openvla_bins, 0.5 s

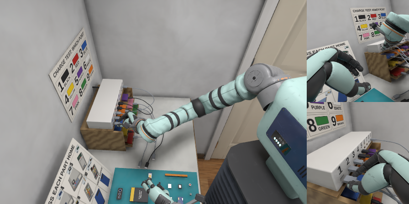R -153 94 865, -78 38 49, 5 -76 65, 4, tips 13 27 105, 13 51 106, 6 37 55. L 3 282 659, -17 -1 99, 84 52 15, 26, tips 13 -20 104, 18 -58 105, 4 -58 105. Base. Camera 875, 0 -70 -71

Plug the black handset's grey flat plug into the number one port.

126 128 128 128 128 128 0 129 132 127 129 125 127 128 128 127 128 128 128 128 128 128 83 128 128 128 128 128 128 128 128 128 128 128 128
